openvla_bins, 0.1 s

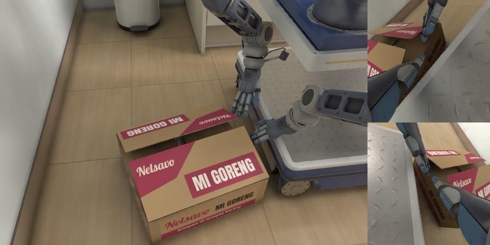R 241 -73 1024, 38 62 68, -59 73 -34, 26, tips 47 87 62, 23 121 81, 2 131 84, -18 125 75. L 291 45 948, 30 49 82, 95 -13 -28, 25, tips 47 -87 62, 22 -118 84, 3 -131 83, -15 -122 82. Camera 855, -1 -71 -70

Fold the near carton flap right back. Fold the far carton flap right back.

126 134 131 128 128 128 85 128 128 128 128 128 128 129 127 129 128 127 130 127 129 128 128 128 128 78 128 128 128 128 128 128 128 128 128 128 128 128
